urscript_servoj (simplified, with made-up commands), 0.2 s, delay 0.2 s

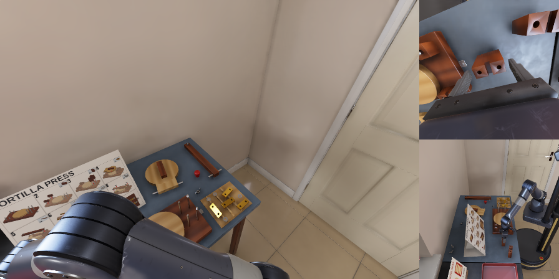R joints -69 54 69 0 57 46, 254 509 892, 0 0 -100, -39 92 0, 86. Torso joints 527. Base. Camera 24 134 1566, 76 -20 -61, -25 -97 0
servoj([-1.2073, 0.9380, 1.2006, -0.0019, 1.0011, 0.8093])
rq_move(55)
set_torso([0.527])
set_base([0.000, 0.000, 0.0000])

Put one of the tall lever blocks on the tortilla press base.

servoj([-1.2065, 0.9621, 1.2067, -0.0016, 0.9699, 0.8087])
